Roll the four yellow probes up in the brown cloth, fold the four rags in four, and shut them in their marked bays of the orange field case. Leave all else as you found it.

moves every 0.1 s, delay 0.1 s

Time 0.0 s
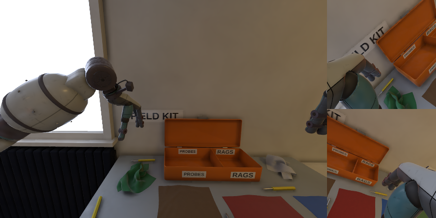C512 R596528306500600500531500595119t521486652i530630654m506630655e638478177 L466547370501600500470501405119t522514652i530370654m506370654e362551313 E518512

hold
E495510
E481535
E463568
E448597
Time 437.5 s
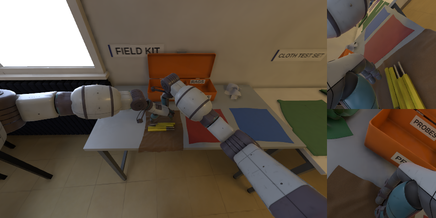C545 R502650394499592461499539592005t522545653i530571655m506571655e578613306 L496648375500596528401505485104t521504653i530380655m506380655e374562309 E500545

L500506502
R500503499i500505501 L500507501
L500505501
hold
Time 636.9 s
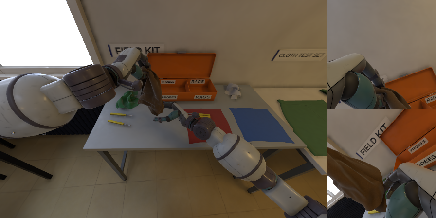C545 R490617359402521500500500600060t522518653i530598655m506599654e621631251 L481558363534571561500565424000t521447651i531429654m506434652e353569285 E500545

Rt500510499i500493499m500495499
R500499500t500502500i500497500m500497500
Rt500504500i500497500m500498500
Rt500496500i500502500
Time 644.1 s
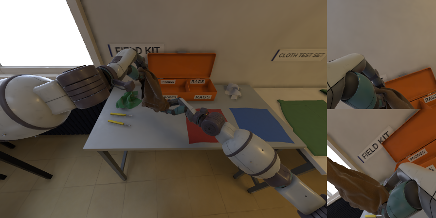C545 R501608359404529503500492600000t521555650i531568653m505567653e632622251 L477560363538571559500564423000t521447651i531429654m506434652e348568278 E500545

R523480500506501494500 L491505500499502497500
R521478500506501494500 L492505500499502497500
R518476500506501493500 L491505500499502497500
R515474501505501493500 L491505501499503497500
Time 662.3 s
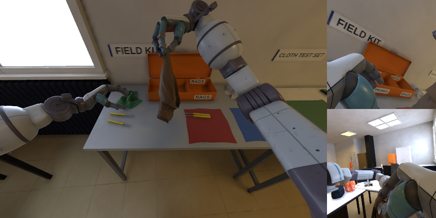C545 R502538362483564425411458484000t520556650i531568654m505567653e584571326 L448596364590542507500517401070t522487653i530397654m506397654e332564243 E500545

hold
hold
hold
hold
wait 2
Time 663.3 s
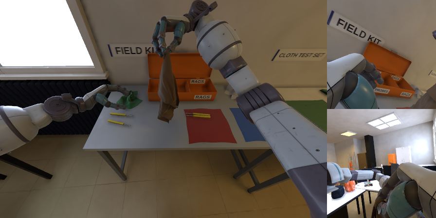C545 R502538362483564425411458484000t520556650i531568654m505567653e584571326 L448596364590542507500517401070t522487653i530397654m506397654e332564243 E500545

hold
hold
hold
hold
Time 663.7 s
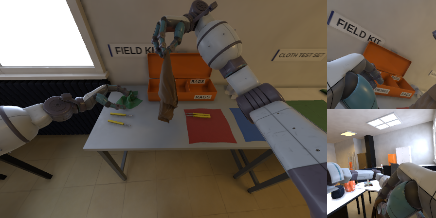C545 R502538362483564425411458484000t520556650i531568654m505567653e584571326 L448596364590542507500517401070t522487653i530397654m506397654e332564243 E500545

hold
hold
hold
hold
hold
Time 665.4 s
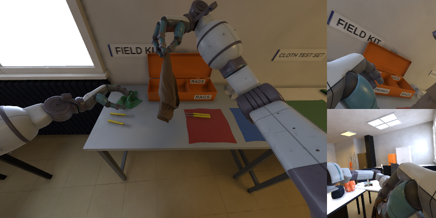C545 R502538362483564425411458484000t520556650i531568654m505567653e584571326 L448596364590542507500517401070t522487653i530397654m506397654e332564243 E500545

hold
hold
hold
hold
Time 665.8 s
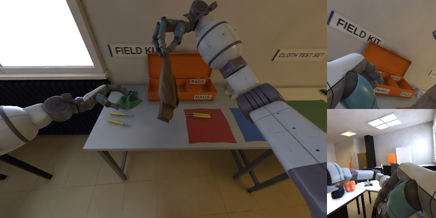C545 R502538362483564425411458484000t520556650i531568654m505567653e584571326 L448596364590542507500517401070t522487653i530397654m506397654e332564243 E500545

hold
hold
hold
hold
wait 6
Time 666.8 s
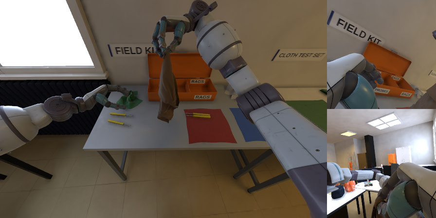C545 R502538362483564425411458484000t520556650i531568654m505567653e584571326 L448596364590542507500517401070t522487653i530397654m506397654e332564243 E500545

hold
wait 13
L502499502500502499500
L504498504499504498500t500499500i500501500
L506497507498507496500m500501500
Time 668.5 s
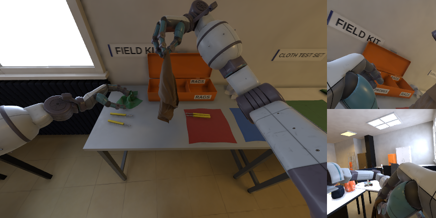C545 R502538362483564425411458484000t520556650i531568654m505567653e584571326 L449596364591541505498517401070t522487653i530397654m506397654e332565244 E500545

L508495509497509495500t500498500i500502500m500502500
L511494512496511493500t500497500i500502500m500501500
L513492514496513492500t500491500i500505500m500502500
L514493515496514491500t500498500i500502500m500502500
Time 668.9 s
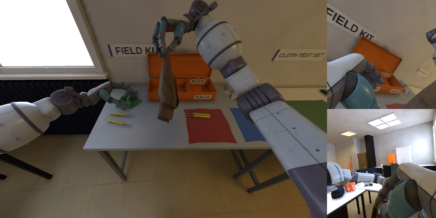C545 R502538362483564425411458484000t520556650i531568654m505567653e584571326 L453593367594534491486513402066t522485653i530399654m506398654e336574249 E500545

L515492515495514491500t500495500i500504500m500503500
L516493515495514492500t499501500i500501500
L516493514495514493500t499500500i500501500
L517493513495514493500t500501500m500502500
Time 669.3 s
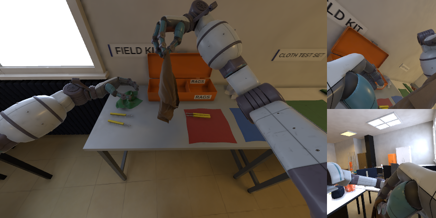C545 R502538362483564425411458484000t520556650i531568654m505567653e584571326 L460590373592520468466509407059t521481653i530403654m506401654e348588265 E500545

L518494511494514494500t500499500i500501500e530519534
L519495510494515495500t500498500m500501500e532518534
L519495510493515495500t500492499i500505500m500502500e534516534
R500500500 L519494510493515495500t500498500i500502500m500503500e534512534
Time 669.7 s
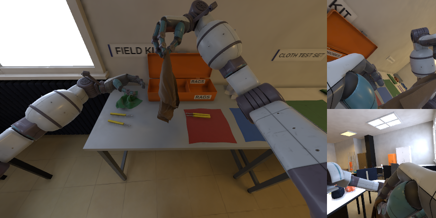C545 R502538362483564425411458484000t520556650i531568654m505567653e584571326 L466587376586510450450505414056t521480653i530404654m506403654e357594276 E500545

L520495509493514496500t500495500i500503500e535512532
L518496508495513497500t500501500i500501500m500501500e533510528
L516496506495511497500t500499500i500502500m500501500e531509524
L511497505496508497500t500502500i500500501m500501500e523505517
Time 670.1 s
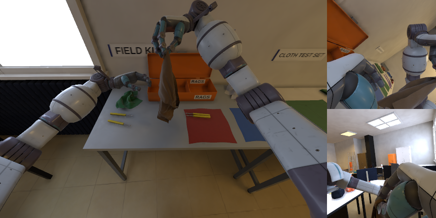C545 R502538362483564425411458484000t520556650i531568654m505567653e584571326 L473585379575501434434501425049t521476653i530407654m506405654e371598288 E500545

L508499503498505498500i500499500e515503511
L503499501499503499500m500501500e507501506
L501499500500501500500
hold
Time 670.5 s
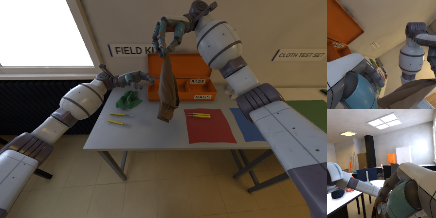C545 R502538362483564425411458484000t520556650i531568654m505567653e584571326 L476584379570496429429500430050t521477653i530406654m506407654e378600294 E500545

Li500501500
hold
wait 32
L502500499500501500500t500499500
L504499498500503500500i500501500m500501500
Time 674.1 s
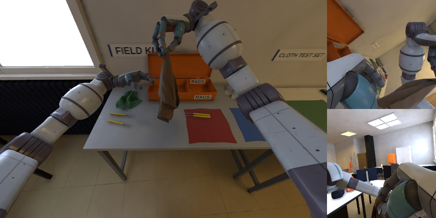C545 R502538362483564425411458484000t520556650i531568654m505567653e584571326 L476584379571497429429500429050t521477653i530407654m506407654e378600294 E500545

L508498497500505500500t500497500i500502500
L510497496500506500500t501492499i500505500m500503500
L513497494500508500500t500498500i500502500
L515497494500510500500t500497500i500502500
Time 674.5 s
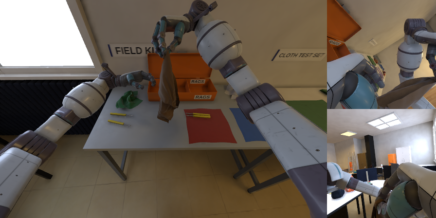C545 R502538362483564425411458484000t520556650i531568654m505567653e584571326 L479583378565497424424500435042t522472653i530411654m506409654e382600297 E500545

L516496493500511500500t500490498i500507499m500504499
L516496493500510501500t500499500i500503500m500503500
L515497492499510501500t500501500m500501500
L513496491500509500500t500496500i500503500m500502500
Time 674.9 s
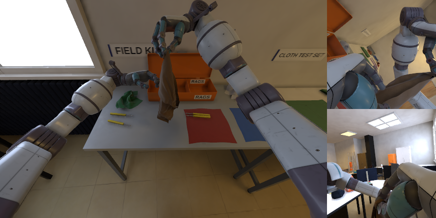C545 R502538362483564425411458484000t520556650i531568653m505567653e584571326 L485582374554497416416500446034t522468652i530415654m506412654e389598303 E500545

L510498488500506500500t500501500i500500501m500502500
L506499485500503500500t500496500i500504500e496500497
L502500483t499503501i500498500
L500499483
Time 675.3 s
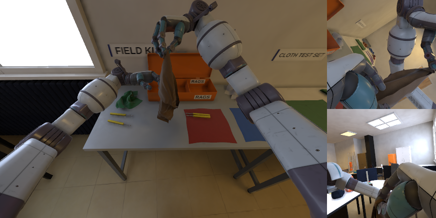C545 R502538362483564425411458484000t520556650i531568653m505567653e584571326 L488581370547496412412499453031t522467652i530416655m506414654e390599304 E500545

L500500482
L501500483
L502500485t500501500
L501500488
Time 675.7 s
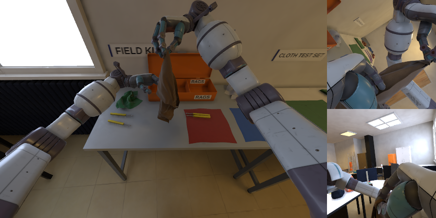C545 R502539362483564425411458484000t520556650i531568653m505567653e584571326 L489581363547496412412500453034t521469653i530414654m506414654e386601300 E500545

L500499491
L500500494
hold
L500500499
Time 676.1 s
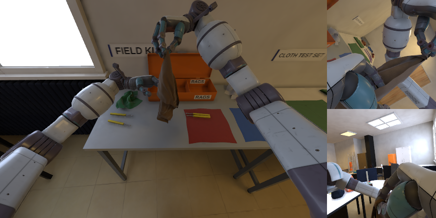C545 R502538362483564425411458484000t520556650i531568653m505567653e584571326 L489581359547496412412500453035t521470653i530414654m506414654e384602297 E500545

hold
hold
hold
hold
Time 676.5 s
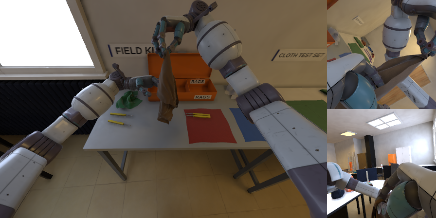C545 R502539362483564425411458484000t520556650i531568654m505567653e584571326 L489581358547496412412500453035t521470653i530414654m506414654e384602297 E500545

hold
hold
hold
hold
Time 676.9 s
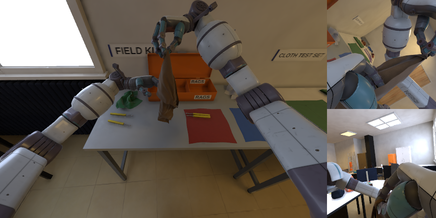C545 R502539362483564425411458484000t520556650i531568654m505567653e584571326 L489581358547496412412500453035t521470653i530414654m506414654e384602297 E500545

hold
hold
hold
hold
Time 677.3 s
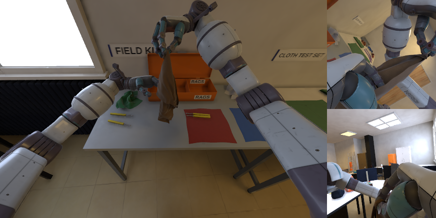C545 R502539362483564425411458484000t520556650i531568654m505567653e584571326 L489581358547496412412500453035t521470653i530414654m506414654e384602297 E500545

hold
hold
hold
hold
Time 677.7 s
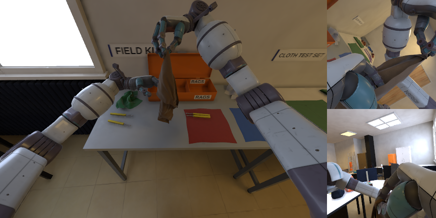C545 R502539362483564425411458484000t520556650i531568654m505567653e584571326 L489581358547496412412500453035t521470653i530414654m506414654e384602297 E500545

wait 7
L501500501t500498500i500502500m500502500
L502500501t501494499i500503499m500501500
L502500501t500499500i500501500
L502501501t500497500i500503500m500503500
L502501501500501500500t500497501m500504501
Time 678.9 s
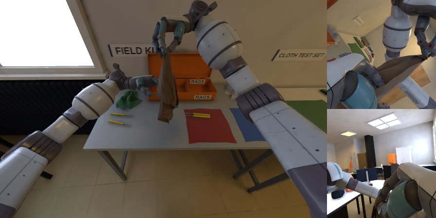C545 R502539362483564425411458484000t520556650i531568654m505567653e584571326 L489581359547496412412500453030t522467653i530416654m506416654e384602297 E500545

L502500501t500496500i500504500m500504500
L502500502t500496500i500504500m500505500
L502500502t500495500i500504500m500505500
L502500501i500504500m500505500
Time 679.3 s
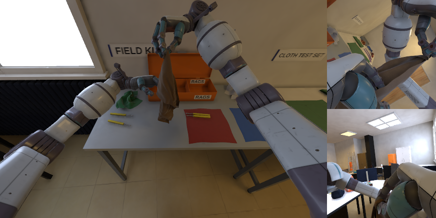C545 R502539362483564425411458484000t520556650i531568654m505567653e584571326 L490581359546496412411500454022t522463653i530421654m506420654e385602298 E500545

L502500501t500495500i500504500m500505500
L502500501t499495500i500504500m500505500
L502500502501500500500t499495500i500504500m500505500
L502500501t500495500i500504500m500505500
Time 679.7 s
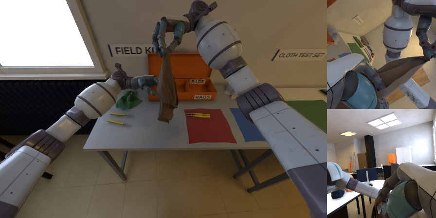C545 R502539362483564425411458484000t520556650i531568654m505567653e584571326 L491581360546496412411500454010t522457653i529426654m506427655e386602299 E500545

L502500501t500495500i500504500m500505500
Lt500495500i500505500m500505500
Lt500495500i500505500m500505500
Lt500495500i500505500m500505500
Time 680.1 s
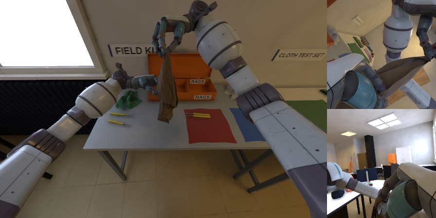C545 R502539362483564425411458484000t520556650i531568654m505567653e584571326 L492581360546497411411500454000t521451654i529431655m506433655e387602299 E500545

Lt500494500i500506500m500505500
Lt500497499i500507499
Lt501489496i500508497m500505497
Lt502476491i499515494m500509495
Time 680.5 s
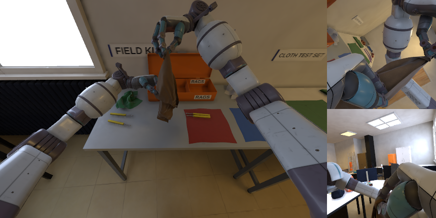C545 R502539362483564425411458484000t520556650i531568654m505567653e584571326 L492581360546497411411500454000t521451655i530434656m506437656e387602299 E500545

Lt503465486i499520491m501511494
Lt504465485i499522490m501512494
hold
hold
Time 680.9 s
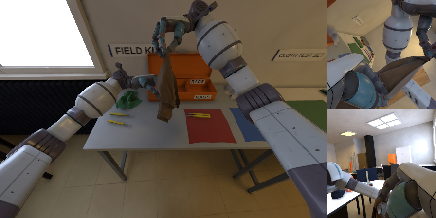C545 R502539362483564425411458484000t520556650i531568654m505567653e584571326 L492581360547497412412500453000t520449654i530435655m505438655e387602299 E500545

hold
hold
Lm504510495
hold
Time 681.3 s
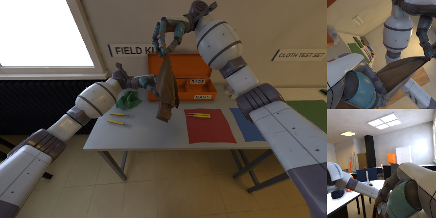C545 R502539362483564425411458484000t520556650i531568654m505567653e584571326 L492581360546497411411500454000t519449654i528435655m503439655e387602299 E500545

hold
Lm501512493
hold
hold
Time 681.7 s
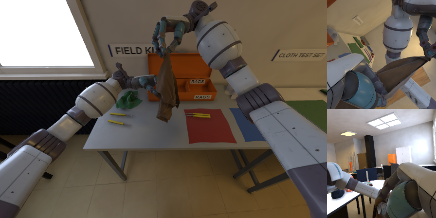C545 R502539362483564425411458484000t520556650i531568654m505567653e584571326 L492581360546497411411500454000t519449654i528435655m507437656e387602299 E500545

hold
hold
hold
hold
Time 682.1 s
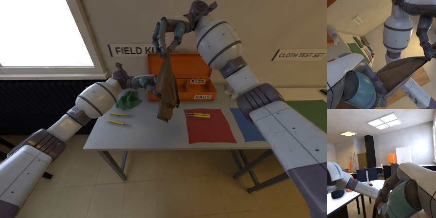C545 R502539362483564425411458484000t520556650i531568654m505567653e584571326 L492581360546497411411500454000t519449654i528435655m506437656e387602299 E500545

hold
hold
hold
hold
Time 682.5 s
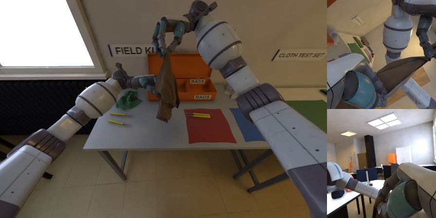C545 R502539362483564425411458484000t520556650i531568654m505567653e584571326 L492581360546497412411500454000t519449654i528435655m506437656e387602299 E500545

hold
hold
hold
hold
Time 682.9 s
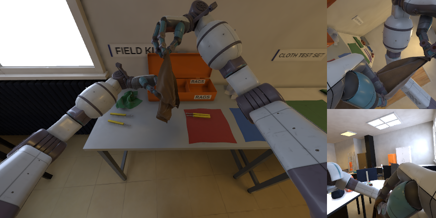C545 R502539362483564425411458484000t520556650i531568654m505567653e584571326 L492581360546497412411500454000t519449654i528435655m506437656e387602299 E500545

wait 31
R501500500500502500500 L499500500501498500500
R502501499500504500500 L497499500502497500500
R504502499500507501500 L494497499503495501500e485496492
R506502499500510501500 L492496498504492501500e480495489
